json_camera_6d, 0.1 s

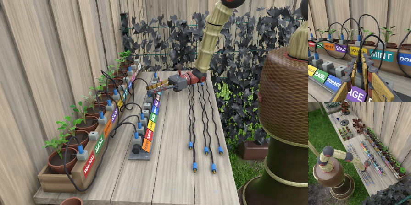R -14 -58 1203, -90 30 -32, -42 -40 82, 12. Base. Camera 579, -7 -89 -45
{"arm": {"position": [-0.014, -0.058, 1.203], "rotation": [-0.121, -0.867, -0.483, -0.422, -0.396, 0.816], "gripper": 0.012}, "base": [0.000, 0.000, 0.000]}

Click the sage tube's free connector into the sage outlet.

{"arm": {"position": [-0.012, -0.051, 1.204], "rotation": [-0.140, -0.865, -0.482, -0.421, -0.389, 0.819], "gripper": 0.000}, "base": [0.000, 0.000, 0.000]}
